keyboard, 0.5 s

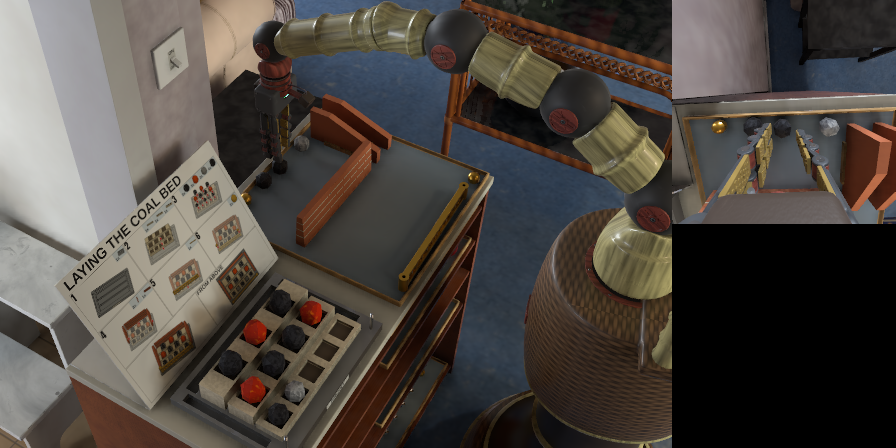R -115 1289 1431, 0 100 -1, 51 1 86, 39. Base. Camera 1369, 1 73 68, 100 -1 0

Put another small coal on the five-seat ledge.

> f1
